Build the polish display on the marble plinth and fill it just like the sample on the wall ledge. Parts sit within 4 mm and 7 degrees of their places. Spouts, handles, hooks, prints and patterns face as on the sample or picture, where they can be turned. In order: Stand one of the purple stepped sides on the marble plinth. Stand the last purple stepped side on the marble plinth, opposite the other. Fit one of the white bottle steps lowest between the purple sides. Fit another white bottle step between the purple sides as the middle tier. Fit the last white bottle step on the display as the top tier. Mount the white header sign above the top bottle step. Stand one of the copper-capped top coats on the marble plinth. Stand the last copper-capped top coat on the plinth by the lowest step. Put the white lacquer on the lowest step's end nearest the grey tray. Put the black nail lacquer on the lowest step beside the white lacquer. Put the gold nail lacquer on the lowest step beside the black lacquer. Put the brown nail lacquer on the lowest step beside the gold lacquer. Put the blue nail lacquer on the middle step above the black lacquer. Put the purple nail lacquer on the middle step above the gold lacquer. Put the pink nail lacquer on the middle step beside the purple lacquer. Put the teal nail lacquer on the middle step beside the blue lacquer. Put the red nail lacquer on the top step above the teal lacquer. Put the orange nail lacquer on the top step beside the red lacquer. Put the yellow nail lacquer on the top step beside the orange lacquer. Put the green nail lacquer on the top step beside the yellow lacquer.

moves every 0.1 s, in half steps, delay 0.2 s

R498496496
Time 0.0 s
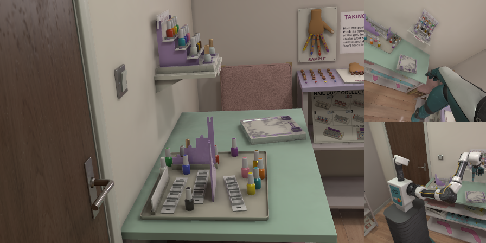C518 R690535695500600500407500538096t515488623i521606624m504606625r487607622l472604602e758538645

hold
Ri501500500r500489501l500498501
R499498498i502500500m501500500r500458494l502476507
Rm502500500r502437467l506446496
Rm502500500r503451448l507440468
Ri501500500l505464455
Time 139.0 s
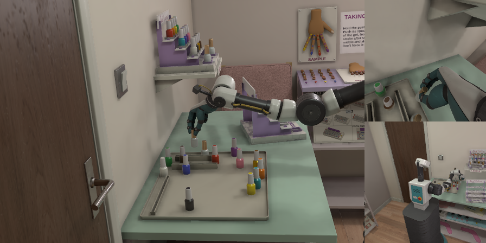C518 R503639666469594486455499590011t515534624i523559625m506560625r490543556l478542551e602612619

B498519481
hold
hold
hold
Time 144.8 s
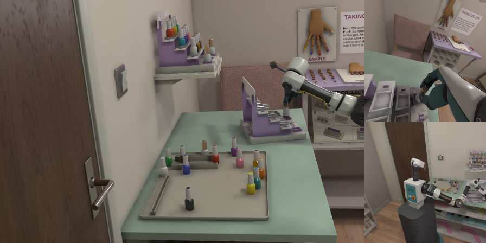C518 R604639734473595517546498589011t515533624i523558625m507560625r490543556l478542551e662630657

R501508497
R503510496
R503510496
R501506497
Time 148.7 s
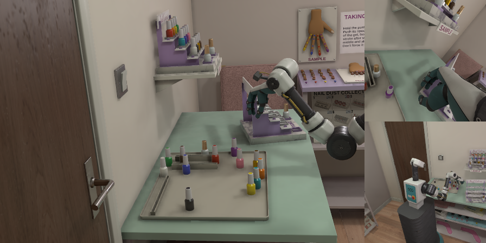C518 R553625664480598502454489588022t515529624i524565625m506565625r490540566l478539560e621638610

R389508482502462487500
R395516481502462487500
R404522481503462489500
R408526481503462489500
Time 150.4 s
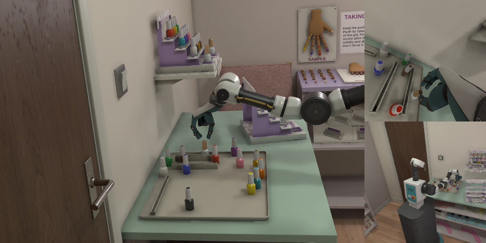C518 R509640655500600500411500545022t515529624i524565625m506565625r490540566l478539560e602608611

R504542498i500495500m500495500
R501532497t500503500i500495500m500495500
R501516497t500503500i500495500m500495500
R503506496t501500500i500499500m500499500
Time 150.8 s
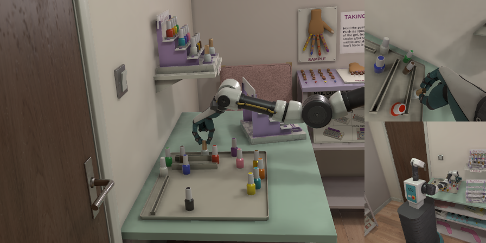C518 R509647655499600500411500545013t515532624i524560625m506560625r490540566l478539560e603611611

Rt501505499i499499499m500499499r500500499l501500499
Rt501511497i499497499m500497498r500500497l501500497
Rt501513496i499495498m500495497
Ri499494498r500500497l501500497
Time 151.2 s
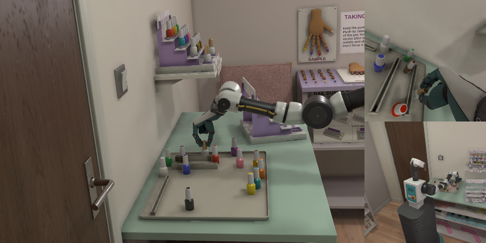C518 R509648655499600500411499545011t515533624i524559625m506559625r490540565l479539558e603611611

Ri499493498m499493498r500500497
R502488499r500500497l500500498
R503470501r500500497l500500498
R506446503
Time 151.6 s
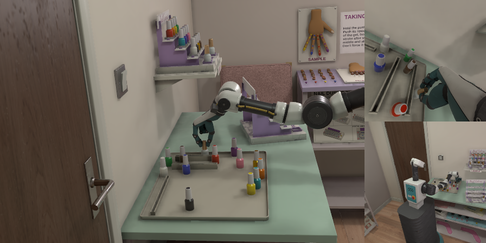C518 R509647655500600500411500545010t515533624i524559625m506558625r490540561l479539555e603611611

R513426502503502501500t501512496m500495497r500501497l500501498
R530424502504508503500
R552432500505514504500
R575444501504520507500r499501499l500501498
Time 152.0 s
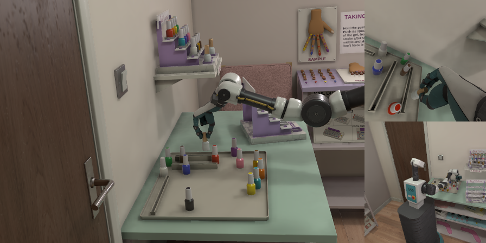C518 R511636656499600501412498547009t515534624i524559625m506558625r490541558l479540553e603610611

R595448504506526511500
R611454509506528511500
R619462512506528511500t500512497r500501499
R623470514503524510500
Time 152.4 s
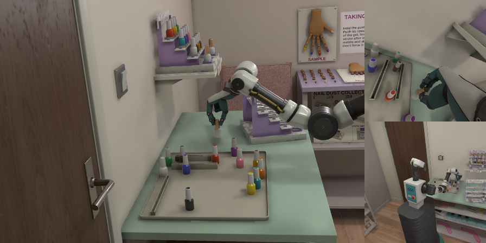C518 R528626657492600505421491560009t515534624i524559626m506558625r490542557l478541551e609624609

R623482519502520508500
R621490524503514505500
R622500526502510504500
R622506526501506502500
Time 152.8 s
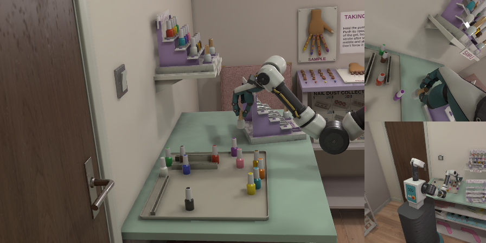C518 R552622662487599509431484570010t514534624i524559625m506558625r490542556l478541551e619637611

R622514526500506500500
R620516527498506496500
R615516534495510496500
R609510544494516494500
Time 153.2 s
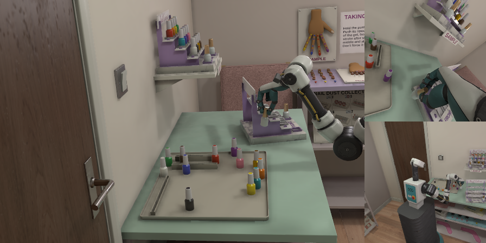C518 R575625667486599509434484573010t514534624i524559625m506558625r490542556l478541551e638646623

R594504559492524493500
R581498568491530491500
R568498577490536489500
R555502579491538491500
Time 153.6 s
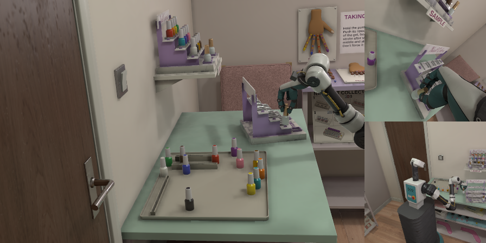C518 R595627678492599506445490583010t514534624i524559625m506558625r490542556l478541551e665642647

R542514571492534493500
R532526556494528494500
R518538534497518495500
R509542518499510498500
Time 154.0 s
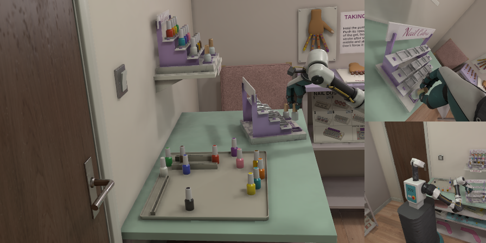C518 R604631693498600501465498594010t514534624i524559625m506558625r490542556l478541551e680629659

R505534504
R503516501
hold
R499498498
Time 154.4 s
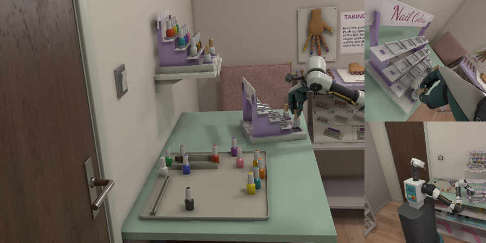C518 R606638695499600501469499595010t514534624i524559625m506558625r490542556l478541551e683630659

hold
hold
Rt502512496i498493497m501495498r500501500
R500496496
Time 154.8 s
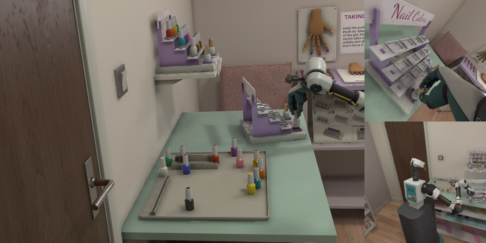C518 R606638695499600501469499595010t514534624i524559625m506558625r490542556l478541551e683630658

hold
hold
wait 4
R499498498502500499500
R498502496504500495500
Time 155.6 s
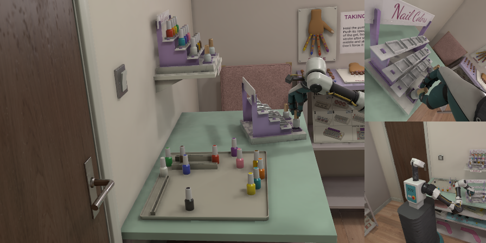C518 R606638695499600501469499595010t515534624i524559625m507558625r490543556l478541551e683631658

R498506496506500494500
R498508496
R501508497
R503508496
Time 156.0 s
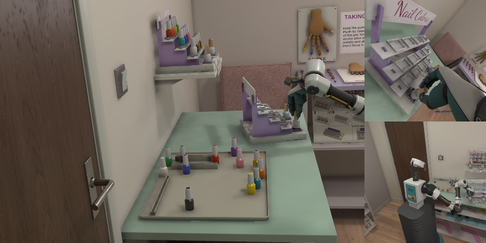C518 R605640695502600504469497595010t515534624i524559625m507558625r490543556l478541551e679635655

R501508497
R499506498
hold
hold
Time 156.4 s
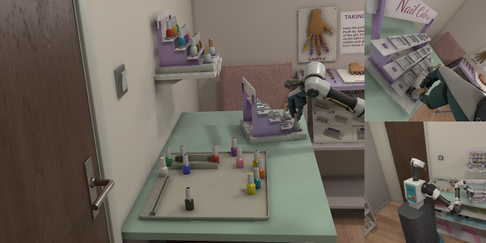C518 R605642695502600504469497595010t515534624i524559625m507558625r490543556l478541551e680636654

hold
hold
Rt501509498i499495499m499496499
Rt500503500i500499500m500499500
Rt500499500i500501500m500501500
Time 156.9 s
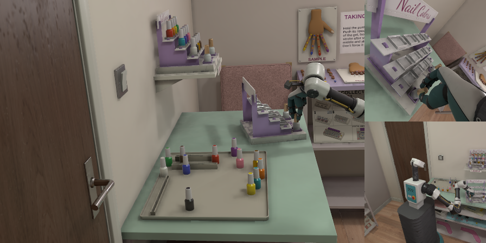C518 R605642695502600504469497595010t515534624i524559625m507559625r490543556l478541551e680636654

R500498496t500497500i500503500m501503500
Rt500495499i500505499m500507499
Rt500494500i500505500m500507500r500500503l501498502
Rt500497500m500504500r500500504l500498505
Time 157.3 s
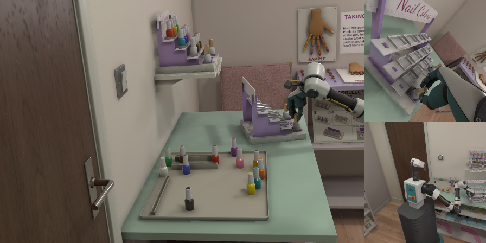C518 R605642695502600504469497595017t515530624i524562625m507562625r490543556l478541551e680636654

Rm500501500r500496505l500499504
R501492497r500498505l500500503
R499478498500498500500r500500503l500501503
R495462496500494500500r500501503
